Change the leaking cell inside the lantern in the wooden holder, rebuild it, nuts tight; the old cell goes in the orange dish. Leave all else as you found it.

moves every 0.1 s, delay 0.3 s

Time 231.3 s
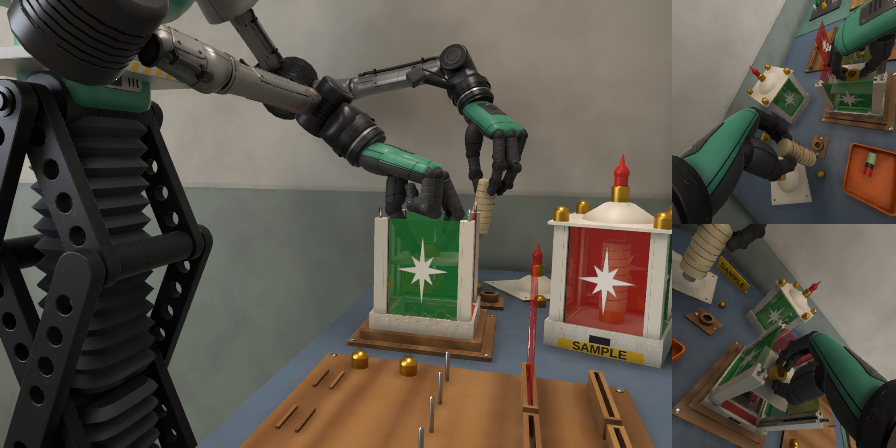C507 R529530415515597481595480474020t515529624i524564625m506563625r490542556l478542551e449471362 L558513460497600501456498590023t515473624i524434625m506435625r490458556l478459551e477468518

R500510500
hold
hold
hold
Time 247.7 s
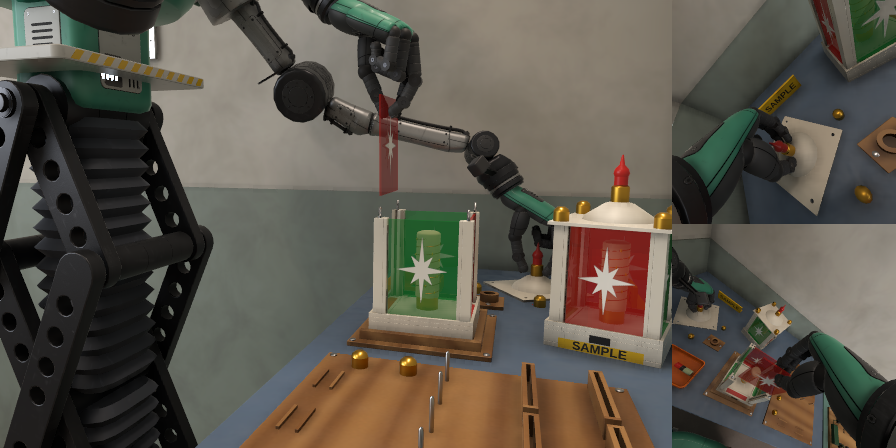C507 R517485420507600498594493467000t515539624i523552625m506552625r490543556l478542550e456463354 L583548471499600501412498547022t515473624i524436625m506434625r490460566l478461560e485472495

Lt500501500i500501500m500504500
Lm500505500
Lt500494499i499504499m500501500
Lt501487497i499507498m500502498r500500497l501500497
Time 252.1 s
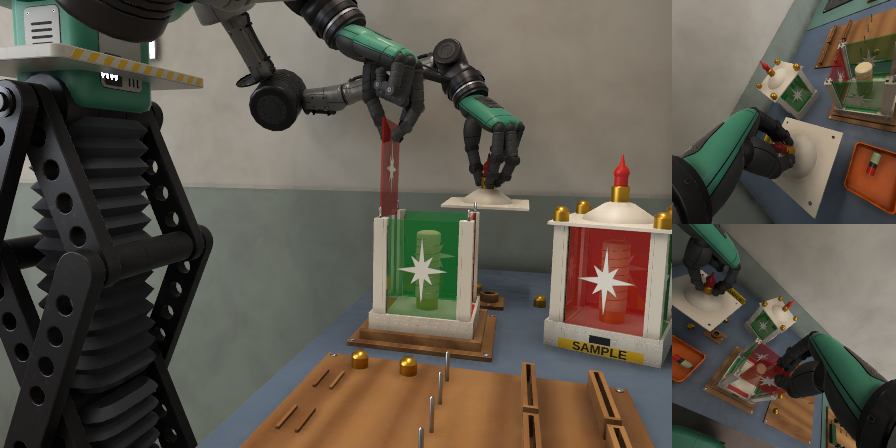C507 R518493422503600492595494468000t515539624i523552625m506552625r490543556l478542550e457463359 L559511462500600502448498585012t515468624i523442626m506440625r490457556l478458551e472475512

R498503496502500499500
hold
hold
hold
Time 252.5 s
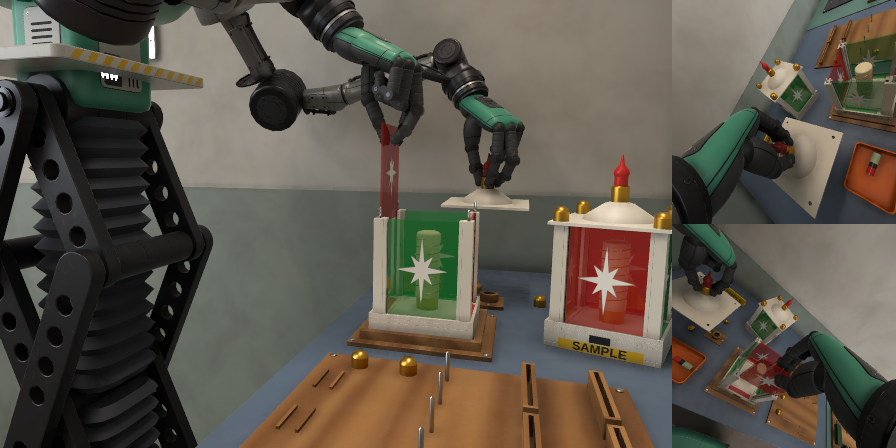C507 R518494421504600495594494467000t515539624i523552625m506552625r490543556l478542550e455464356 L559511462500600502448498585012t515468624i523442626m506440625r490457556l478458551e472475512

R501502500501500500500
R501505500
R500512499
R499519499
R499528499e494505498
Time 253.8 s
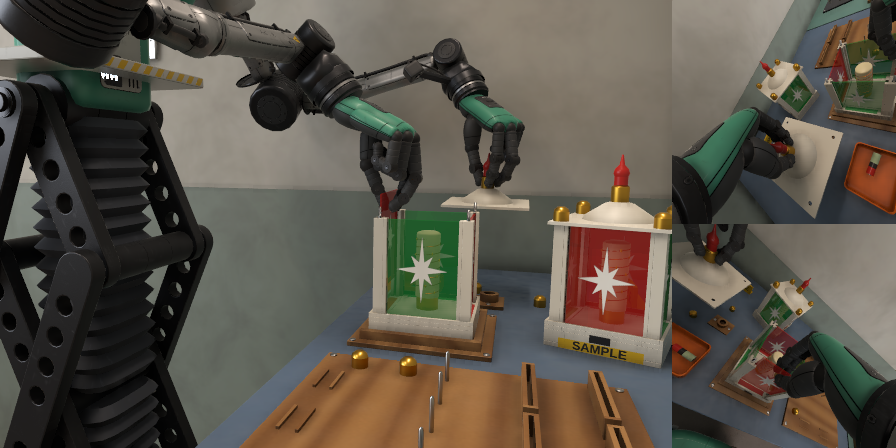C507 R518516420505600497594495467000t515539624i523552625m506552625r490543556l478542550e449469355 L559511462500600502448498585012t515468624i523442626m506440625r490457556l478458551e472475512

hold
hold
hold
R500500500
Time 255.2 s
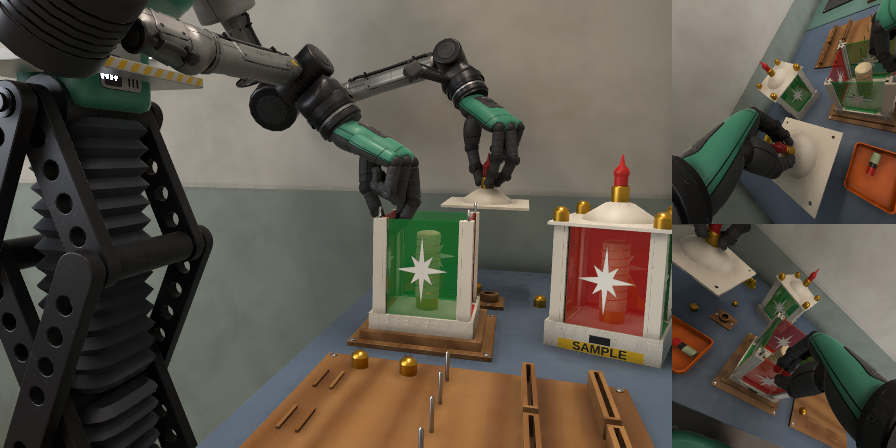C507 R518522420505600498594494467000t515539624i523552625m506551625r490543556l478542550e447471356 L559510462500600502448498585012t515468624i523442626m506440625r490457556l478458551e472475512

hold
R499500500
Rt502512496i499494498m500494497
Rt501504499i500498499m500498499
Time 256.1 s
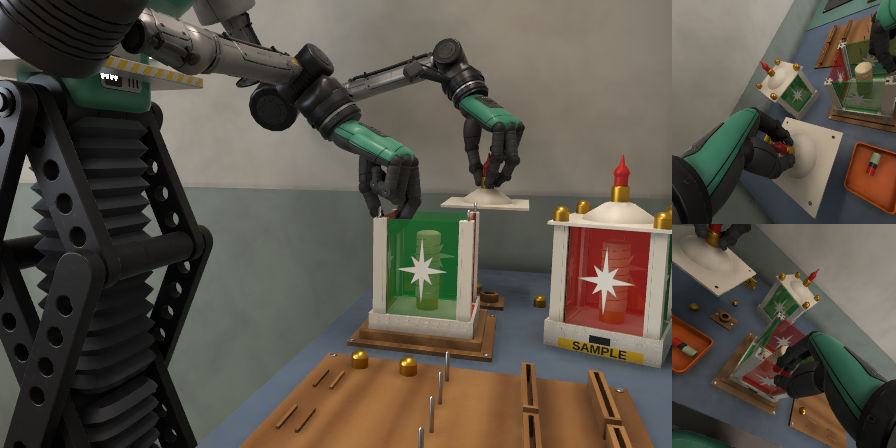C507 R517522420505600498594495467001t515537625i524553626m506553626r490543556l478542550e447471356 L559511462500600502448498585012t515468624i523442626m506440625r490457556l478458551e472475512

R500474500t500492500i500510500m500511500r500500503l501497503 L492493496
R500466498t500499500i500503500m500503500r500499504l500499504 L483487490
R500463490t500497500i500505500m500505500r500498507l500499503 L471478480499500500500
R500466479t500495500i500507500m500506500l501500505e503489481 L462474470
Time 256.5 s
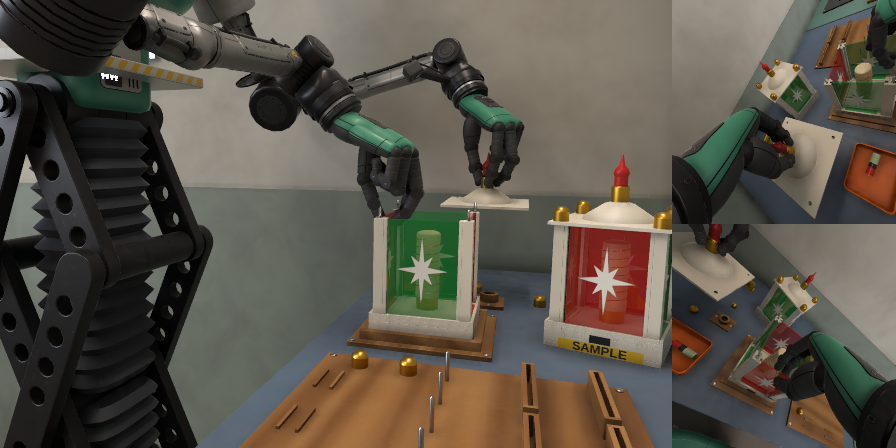C507 R517518420505600498594495467010t515533624i524558625m506558626r490542557l478541551e447470356 L558510462500600502448498585012t515468624i523442626m506440625r490457556l478458551e472475512

R500479461i500507500r500499505e493488468 L463479461499500500500
R501492446r500500502l501500504e482488458 L470488455
R501502437500499501500r500500502l500500502e473486454 L478496450
R501506438500496501500e470483454 L483500449
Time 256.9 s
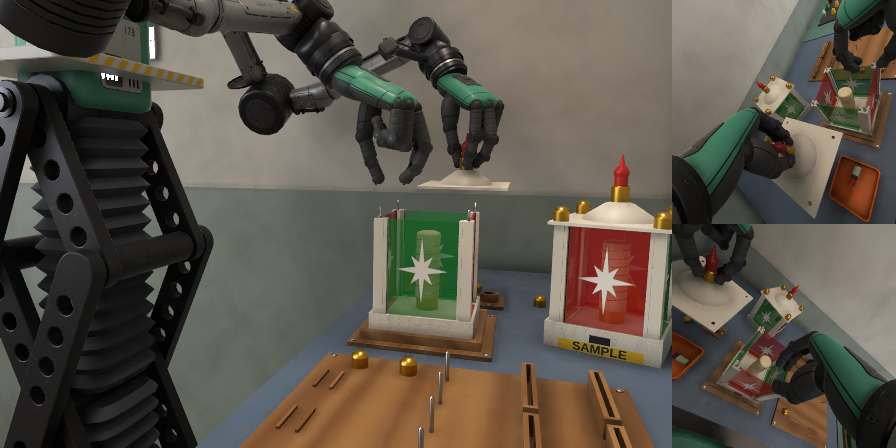C507 R517504415505600498594494468023t515528625i524566625m506566626r490540564l479539556e449467352 L546502454500600501448499585012t515468624i523442626m506440625r490457556l478458551e467476513

R501513447500485501500 L484503449
R500522459500474501500 L484503452
R500527472500468501500 L487502462499500500500t503487496m500507497
R500529483500466501500 L491501474
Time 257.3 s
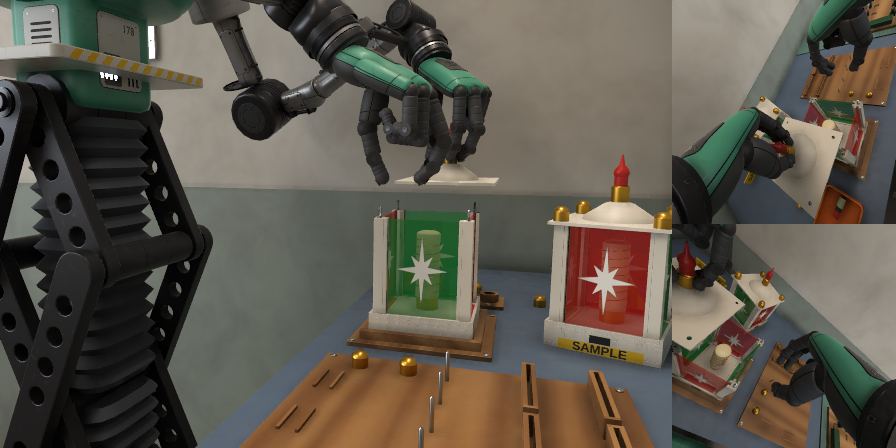C507 R517505391504600498596495472028t515525624i524568626m506568626r490540566l479539559e439461334 L537500434500600501448499585012t515468624i523442626m506440625r490457556l478458551e466480506

R501528491500466502500 L496501487
R501529494500466502500
R501532495500465502500
R501535495500467501500
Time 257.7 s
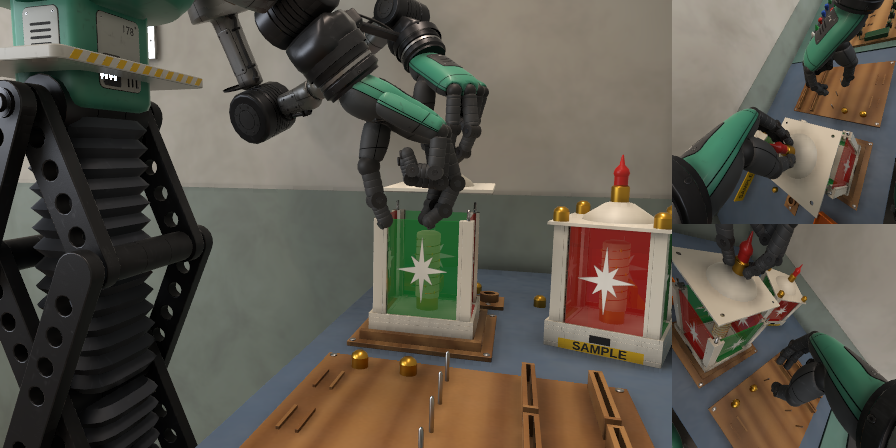C507 R517516380503600499599498516028t515525624i524568626m506568626r490540566l479539559e429454322 L532502419500600500448499585012t516468624i523442626m506440625r490457556l478458551e467482498

R502536495501476500500e519495506
R501536497501486500500e517503510
R500530499500493500500
R499521501
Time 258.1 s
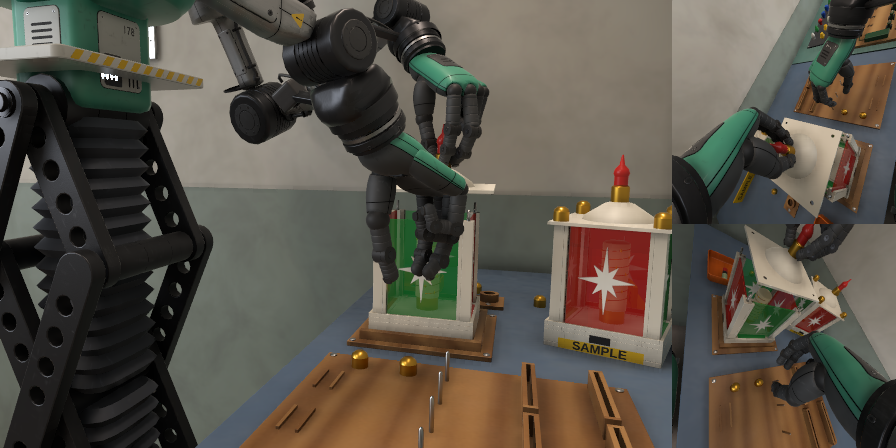C507 R517529378500600499581500558028t515525624i524568626m506568626r490540566l479539559e433449320 L532502419500600500448500585012t516468624i523442626m506440625r490457556l478458551e467482497

R499510501
R499504500 Lt501487496i499508497
hold
hold
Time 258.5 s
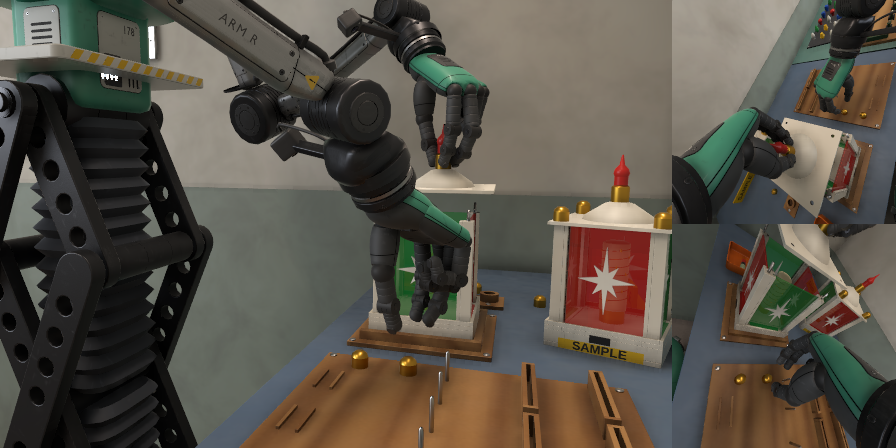C507 R518540377500600500576500565028t515525624i524568626m506568626r490540566l479539559e437450324 L532502419500600500448500585012t516468624i523442626m506440625r490457556l478458551e467482497

R500504500 L491502495
R500509500 L484504491500501499500
R500515500 L486505492
R500519500 L494505498
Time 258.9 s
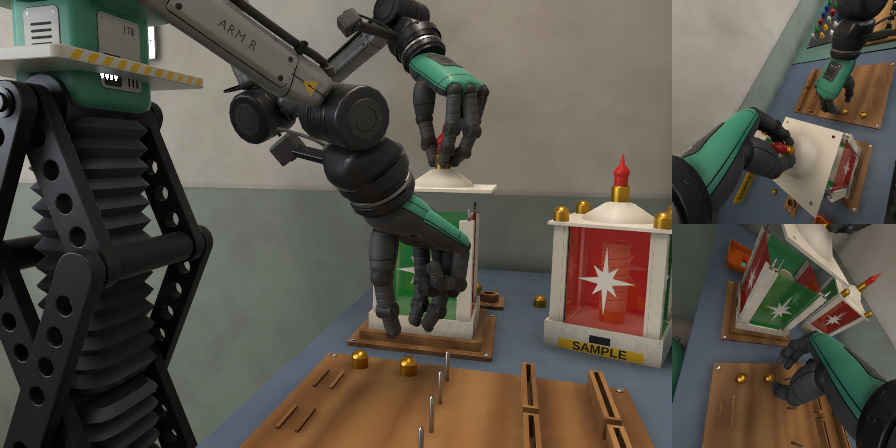C507 R518541377500600500576500565028t515525624i524568626m506568626r490540566l479539559e438451324 L532502419500600500448500585012t515468624i524443625m506440625r490457556l478458551e467482497

R500518500 L499505500
R500514500 L500505501
R500509499
R499507500t500504500i500497500m500496500 L500501500
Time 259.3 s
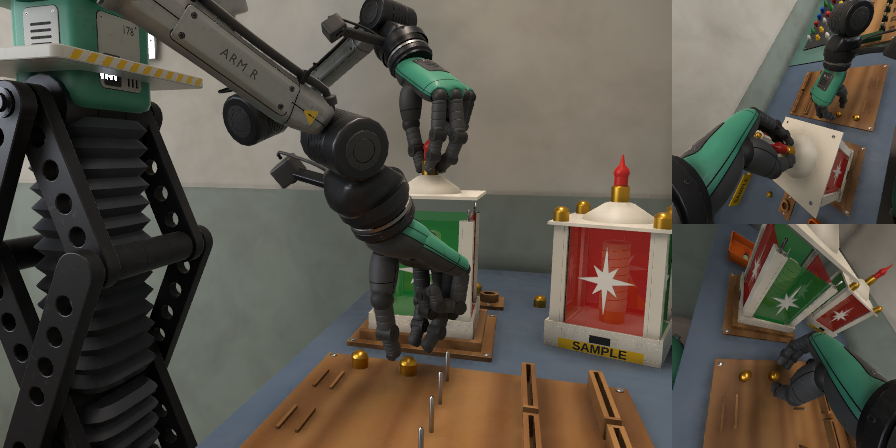C507 R518547377500600500576500565028t515525624i524568626m506568626r490540566l479539559e439453326 L527504417501600500449500586012t515468624i524443625m506440625r490457556l478458551e464483497

R500503500t500506500i500494500m500494500
Rm500494500
Rt500505500i500494500m500494500
Rt500505500i500494500m500494500
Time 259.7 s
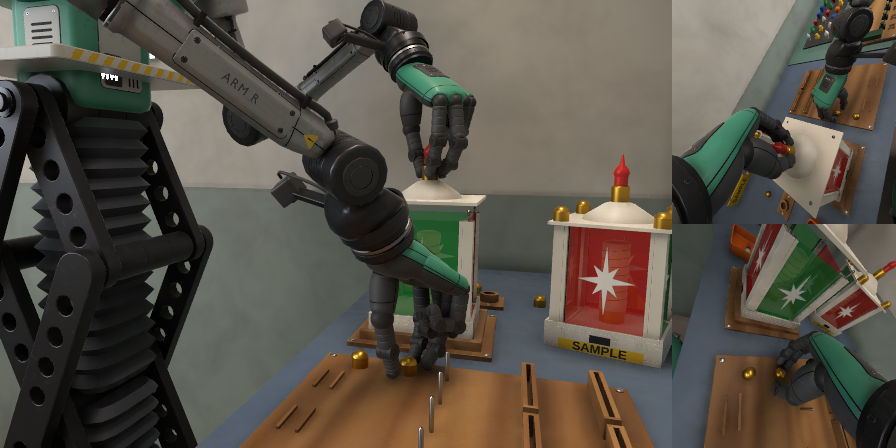C507 R518551377500600500576500565024t515527625i524567626m506566626r490540566l479539559e439456328 L528505417501600500449500586012t515468624i524443625m506440625r490457556l478458551e463483497

Rt500505500i500494500m500494500
Rt500500499m500499500
Rt501506498i499497499m500497498r500500499
Rt501513496i499496498m500495497r500500497l500500498
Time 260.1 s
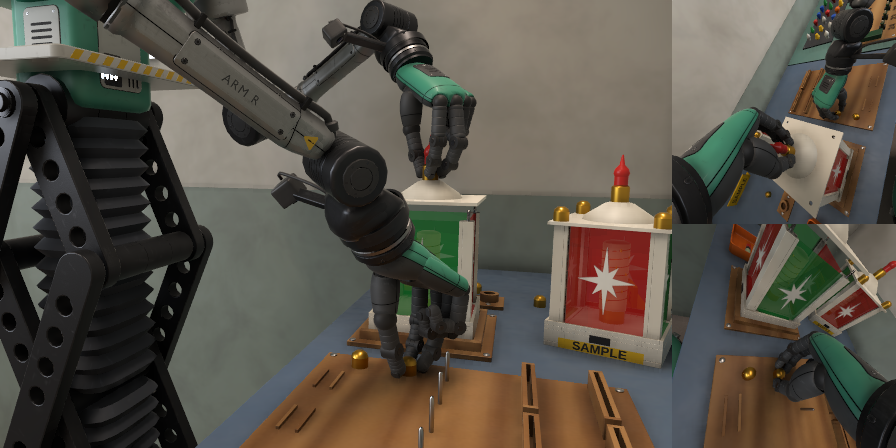C507 R518551377500600500576500565012t515532625i524560626m506559626r490540566l479539559e439456329 L528505417501600500449500586012t515468624i524443625m506440625r490457556l478458551e463483497

Rt502515496i499495498m500494497
Rt501513496r500500497l501500497 L500501500500499500500
Rt501513496i499493497m499494497r500500497 L499502501500498500500
Rr500500497l501501498 L499504501
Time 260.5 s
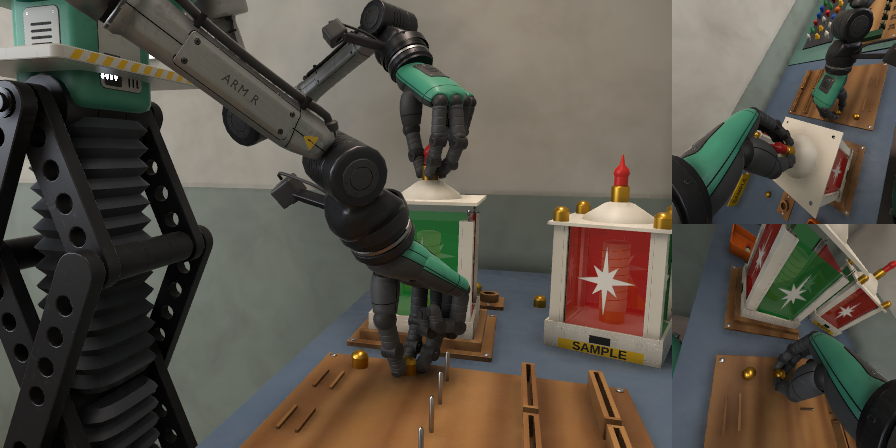C507 R518551377500600500576500565010t515533624i524558626m506558625r490540564l479539558e439456329 L528505417501600500449500586012t515468624i524443625m506440625r490457556l478458551e463483497

Rr500500497l500500498 L500505500
Rt501513496r500500497l500500498 L500506500
Ri498493498l500500498 L500506500
Rr500501497l500501498 L500505500
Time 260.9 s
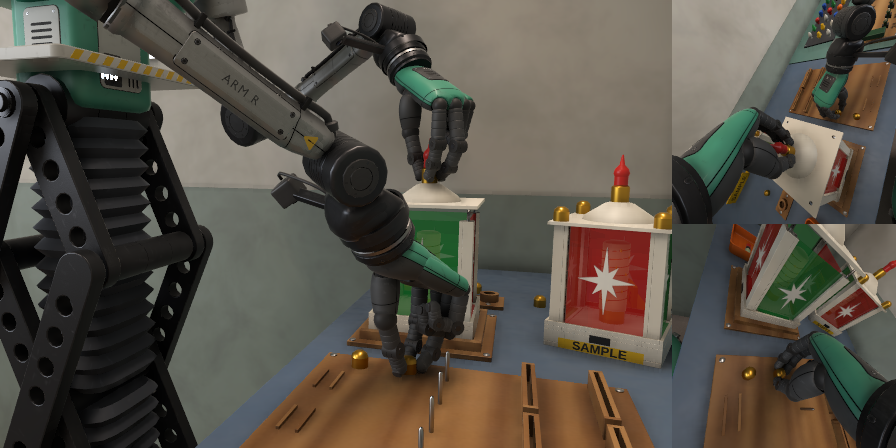C507 R518551377500600500576500565008t515534624i524558625m506557625r490540561l479540555e439456329 L527506417501600500447500585012t515468624i524443625m506440625r490457556l478458551e462483497

Rl500501498 L500505500
L499505500
L499505501
Rt502514495m500494497r499501499l500501499 L500499500
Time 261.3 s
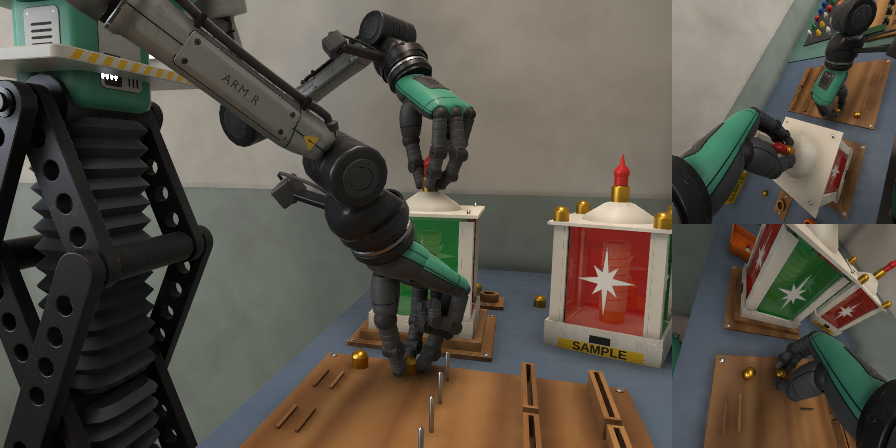C507 R518551377500600500576500565009t515534624i524558625m506557625r490541558l479540553e439456329 L528509417501600500447500585012t515468624i524443625m506440625r490457556l478458551e462483498

L500499500
hold
Rt501513496i498492497r500502499
hold
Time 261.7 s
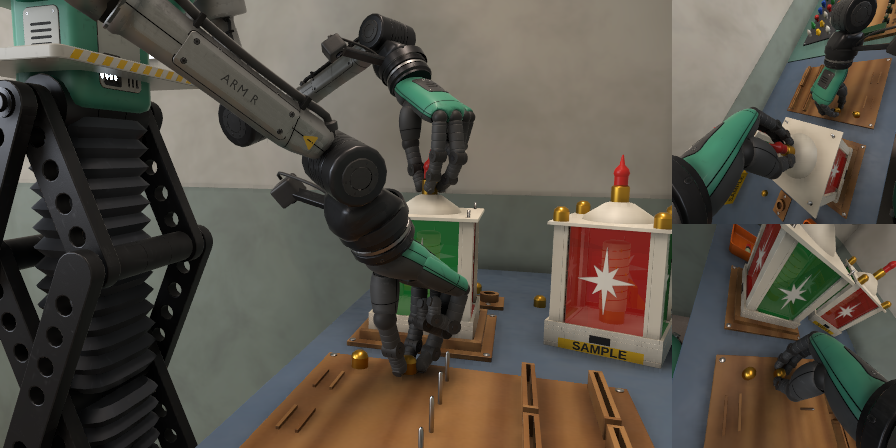C507 R518551377500600500576500565008t515535624i524558626m506557625r490541556l478541551e439456329 L528509417501600500447500585012t515468624i524443625m506440625r490457556l478458551e462483498

hold
R500498500 Lm499506497
R500492500 Lt501494499i499503499m500503499
R500484500 Lt500501500i500499500m501500500
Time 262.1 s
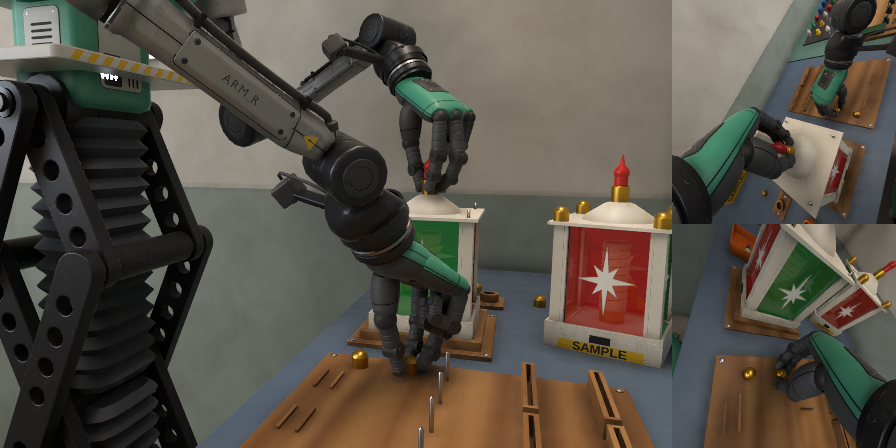C507 R518551377500600500576500565008t515534624i523558625m506557625r490543556l478542551e439456329 L528510417501600500447500585012t515468624i524443625m506440625r490457556l478458551e462483498

R500472500 Lm500499500
R499461499500502500500 Lt500501500i500498500m500498500
R496453496500508500500 Lt500502500i500498500m500498500
R492450494500514501500 Lt500503500i500497500m500497500
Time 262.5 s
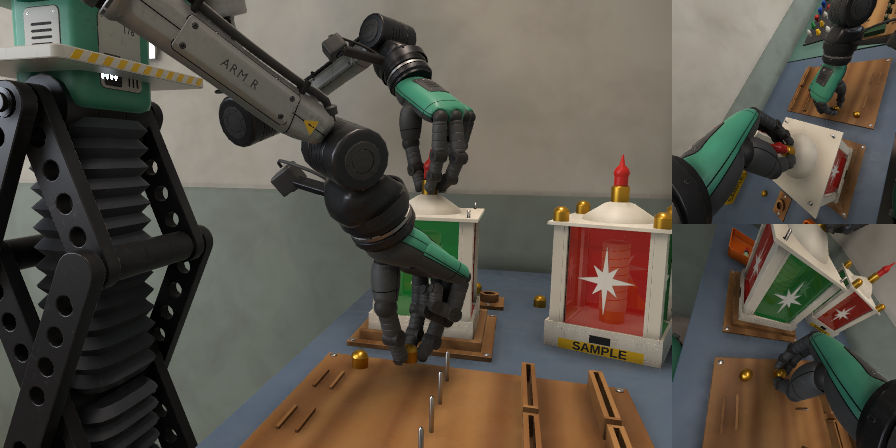C507 R518547377500600500576500565008t515534624i523558625m506557625r490543555l478542551e439454327 L528510417501600500447500585014t515470625i524442626m507440625r490457556l478458551e462483498

R487448491500522501500 Lt500508500i500489500m500492500r500501502l500501501
R485447487500529501500 Lt500505500i500490500r500502506l500502505
R483447485500533500500 Lr500502504l500501504
R484449485500533500500e478486488 Lr500503504l500501503
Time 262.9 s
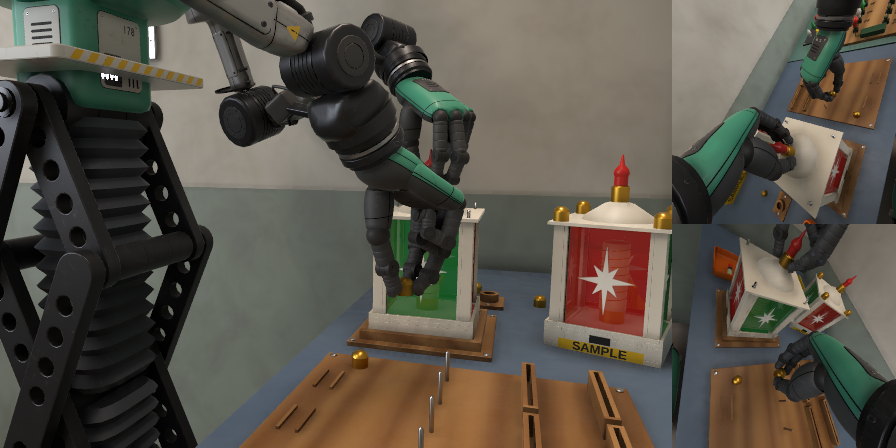C507 R516528375500600499584500554008t515534624i523558625m506557625r490543555l478542551e432448320 L528510417501600500447500585020t515472625i524439626m507437625r490457556l478458551e462483498

R487459489500526501500 Lr500502504l501502503
R491472492500518501500 L500500501
R495486496500509501500 Ll501501502
Lr500499501l500500501
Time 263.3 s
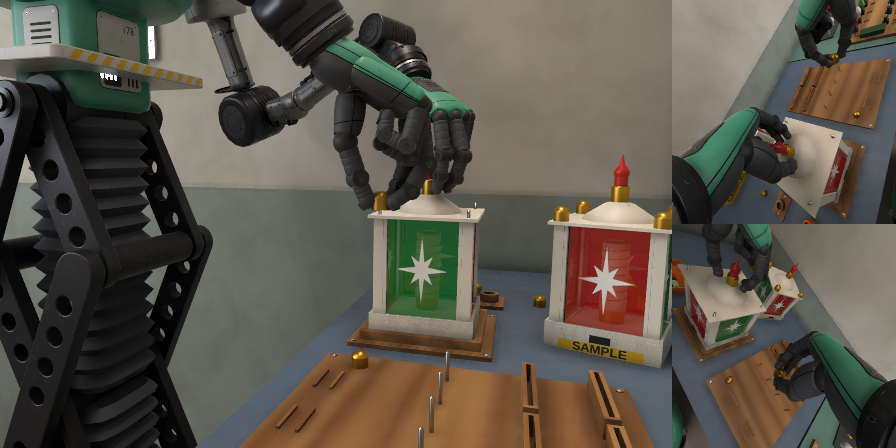C507 R509507369501600499599499513008t515534624i523558625m506557625r490543555l478542551e421443313 L527509417501600500447500585032t515477625i524430626m507430625r490460561l478460555e462483498

Rt500514495m500495498 Lr500499501l500499501
R500501500499500501500 Lr500499501
Lr500499501l500499501
Lr500500501
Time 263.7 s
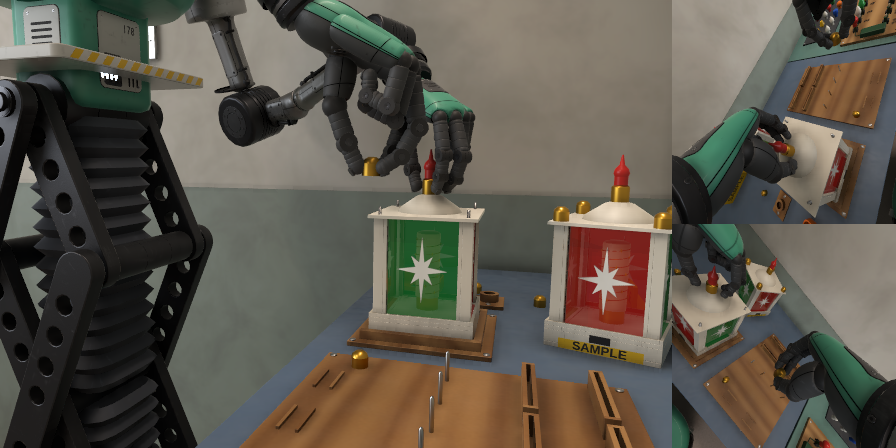C507 R507501368500600499600500501008t515534624i523558625m506557625r490543555l478542551e418441312 L527510417501600500447500585032t515477625i524430626m507430625r490461564l479462558e461483498

R500500501500499500500 Lt500501500i499499500m500498500
R502500502501494500500
R505500503501488500500 L500498500
R509500504500479500500 L500492500
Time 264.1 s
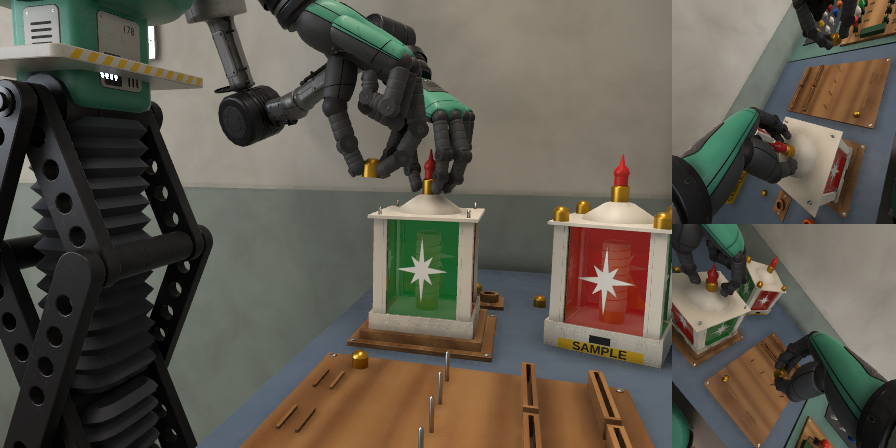C507 R507501368499600499600501501008t514535624i523558625m506558625r490543555l478542551e419441312 L527510417501600500447500585032t515477625i524430626m507430625r490460566l478461559e461483498

R511500507500471500500t502513496i499492497m500493498 L500483500
R512500507500466500500 L500471500
R512500507501465499500 L501463502t500497500i500503500m500503500
R512500507501465499500 L505468513t500496499m500502499
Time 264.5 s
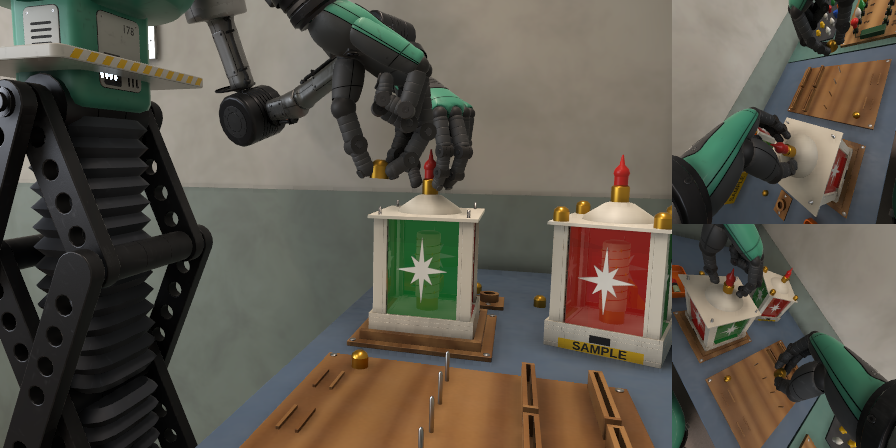C507 R509502369499600499597501523008t514535624i523558625m506558625r490543555l478542551e420440312 L527508417501600500447500585034t515478625i523429626m507428625r490460566l478461559e462483498

R511501507501465500500 L509481528t501491498i500505499m500504499r500499498l501500499
R511500507500465500500 L514501543t500498500i500502500m500501500r500499500l501500500
R511500508500465500500 L517516552t500495499i500503499m500502500r500500499l500500499e488496529
R511500508500465500500 L519525556t499504501i500499500m500500501r500500501l500500501e485496529
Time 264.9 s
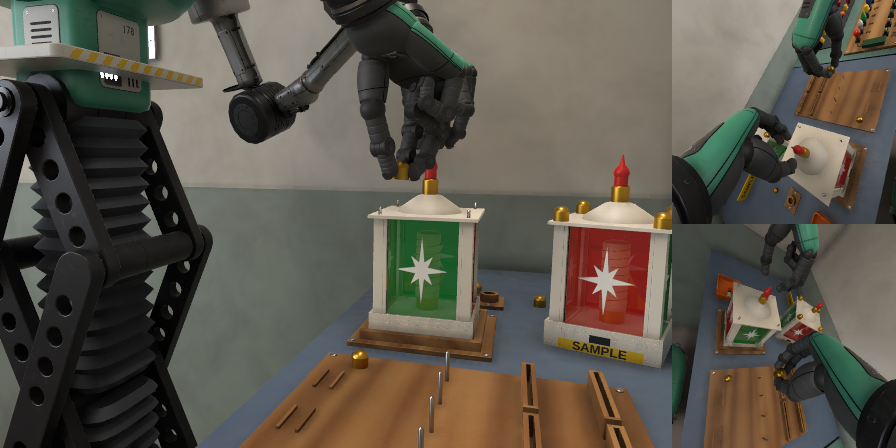C507 R514502372500600499575501566008t514535624i524558625m506558626r490543555l478542551e426438313 L529495420501600500447500585029t515475624i523431626m507430625r490460566l478461559e466482497

R511501508501465500500 L520527555e487494526
R512501508501465500500 L523532550t500504501e492493521
R513500509500465499500 L526537544501501500500e498494514
R514501512500465499500 L528543537
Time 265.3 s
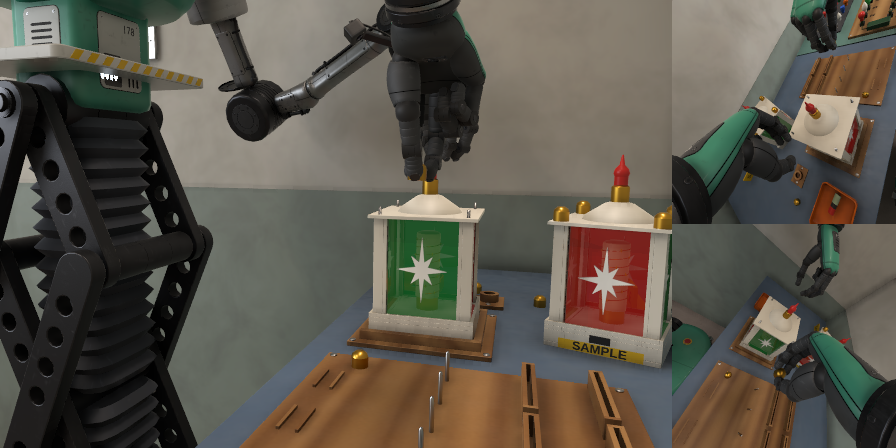C507 R519502375499600499535501593008t514535624i524558625m506558626r490543555l478542551e437440318 L536501441501600500447500585024t515472624i523433625m507432625r490460565l479461559e463480509

R516503516500466500500t503514496m500493496 L530546533500501500500
R520504523500469500500 L529548530
R522505531499474500500 L527548527500500500500
R522506537499485500500 L518546518
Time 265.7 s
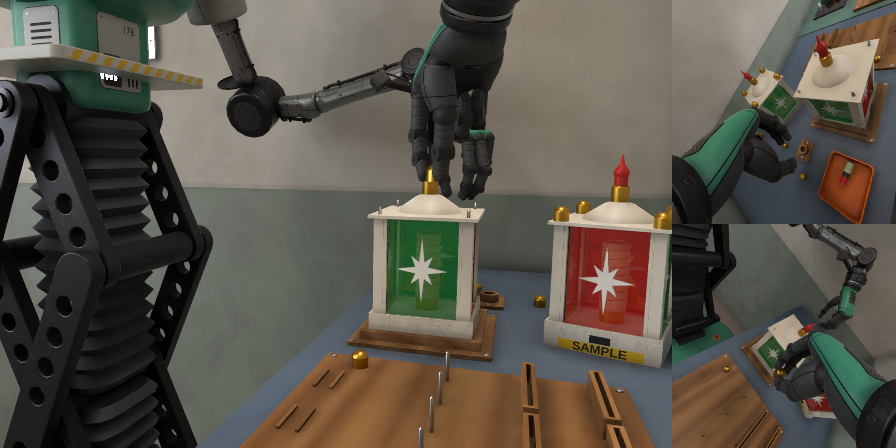C507 R524503379500600500487500599008t514534624i524558625m506558626r490543555l478542551e452442328 L547517458500600500448500586028t515475624i523432625m507432626r490459566l479461560e461478515

R519506538 L509541509
R514506530 L502531502
R510504520500500499500 L500519500
R505502509i498492497m500495497 L499509499
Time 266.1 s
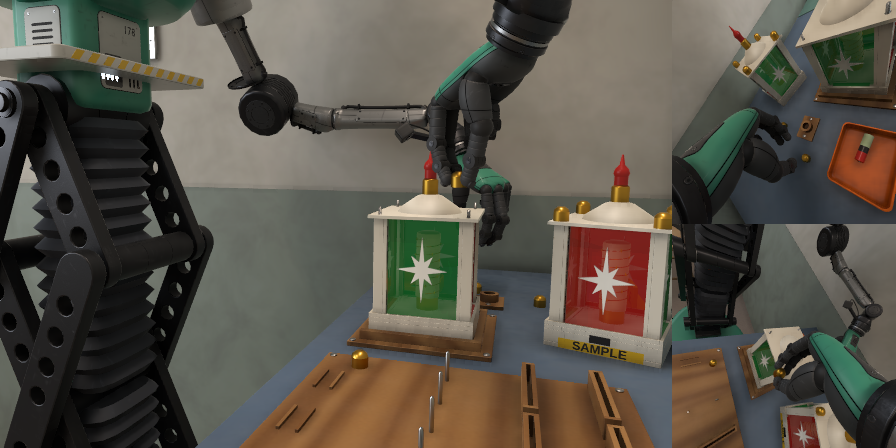C507 R533505392499600500458500591008t515534624i524558625m506557625r490543555l478542551e468441349 L556537467499600500449500586028t515475624i523432625m507432626r490459566l479461560e467477512

R502500503 L500503499500501500500
hold
hold
hold
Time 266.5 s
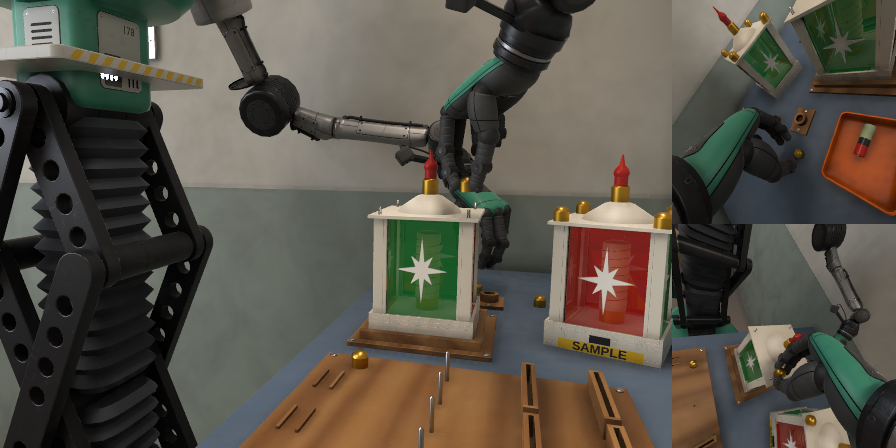C507 R537507399499600500458500591008t515534624i524558625m506557625r490543555l478542551e473441361 L557544468500600500449500586028t515475624i523432625m507432626r490459566l479461560e468478510

hold
R499504496 L500504500
R499508494 L500509500
R500509495 L500516500
R501507500 L500519500501500499500
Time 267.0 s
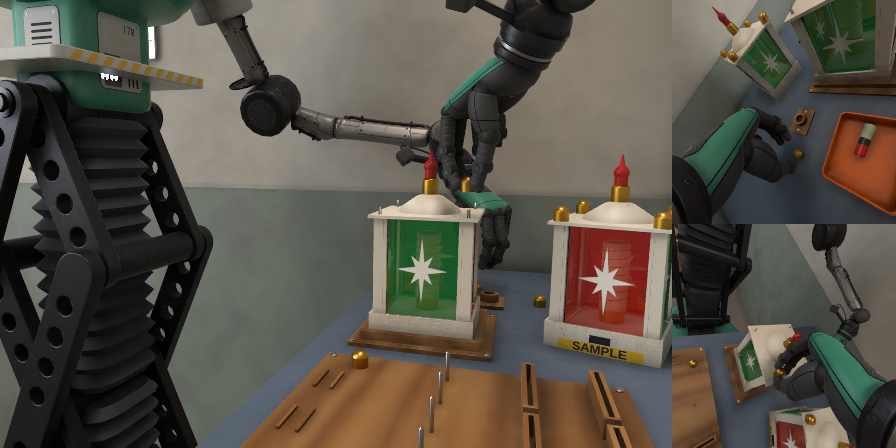C507 R537507399500600500458500591008t515534624i524558625m506558625r490543555l478542551e473441361 L557544468500600500449500586028t515475624i523432625m507432626r490459566l479461560e469477509

R501504502 L500518501
L500514501
L500509500
L500506499t500497500i500502500m500503500
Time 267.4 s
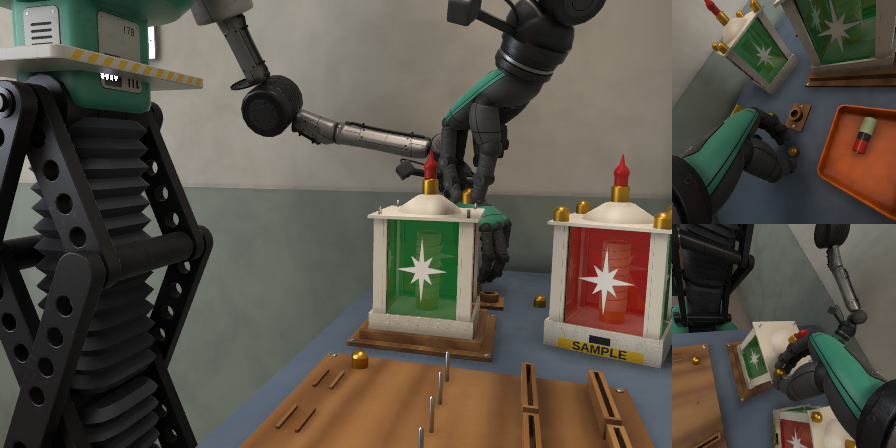C507 R537510398500600500458500591008t515534624i524558625m506558625r490543555l478542551e473441362 L557551468500600501449499586028t515475624i523432625m507432626r490459566l479461560e470478507

Lt500494500i500504500m500506500
hold
L499500501t500495500i500504500m500506500
L499500501t500496500i500504500m500506500
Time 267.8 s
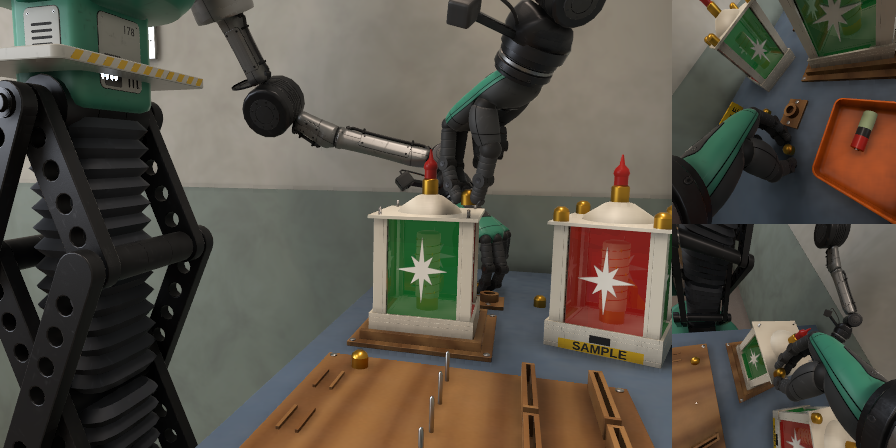C507 R537510398500600500458500591008t515534624i524558625m506558625r490543555l478542551e473442363 L557554468500600501449500586025t515473624i523433625m507433626r490459566l479461560e471478506

Lt500496500i500504500m500506500
Lt499500500i500504500m500501499
Li500504500
Lt500497499i501500500m500502499
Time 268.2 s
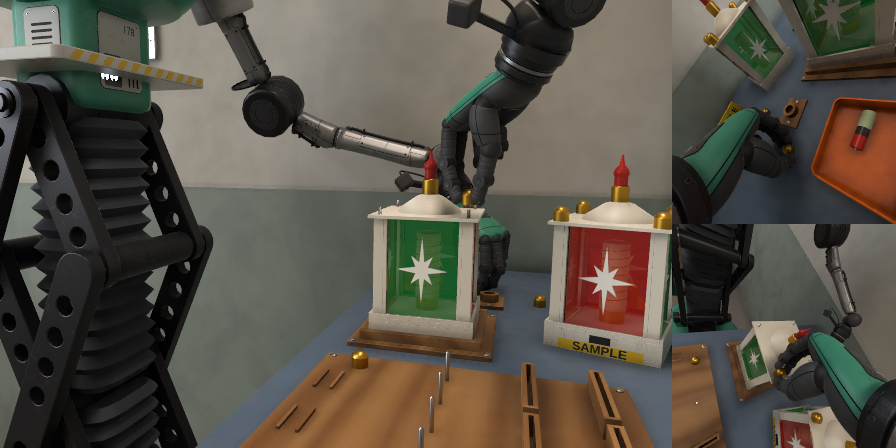C507 R537510398500600500458500591008t515534624i524558625m506558625r490543555l478542551e473442363 L557555468500600501449500586013t515468625i523438625m507440626r490459566l479461560e470478506

L500499500t501491498i500501499m499505499r500500499l500500499
L500493500t502487496i499503498m499507498r500500497l500500497
L500484500t501491498i499503499m500506498l501500497
L499471500500499500500t501491498i499504499r500500497
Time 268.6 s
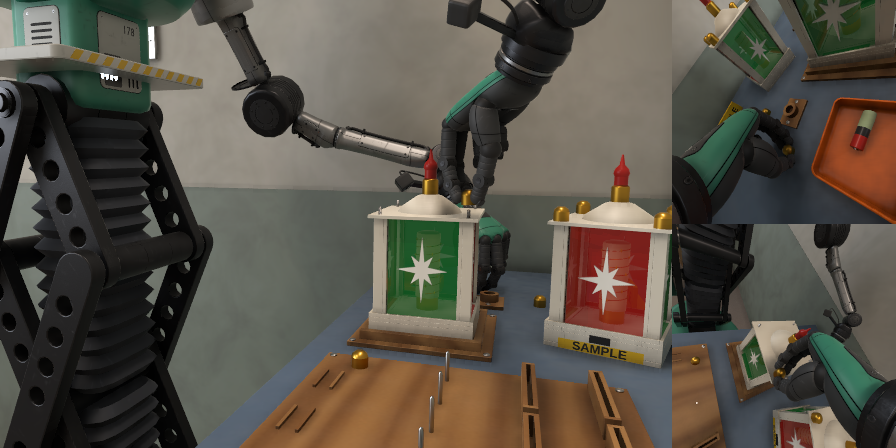C507 R537510398500600500458500591008t515534624i524558625m506558625r490543555l478542551e473442363 L557554468500600501449500586012t515468625i524440625m507441625r490459566l479461560e470478506

L497461499499498500500i499505499m500506498r500500497l501499498
Rm500495498 L491455495499495500500t501490497l500500498e483501513
L484454491500491500500t501488496i499506498m499507497r500500497l500500498e477503511
L474454486500485501500t501487496r500500497l500500498e469505508
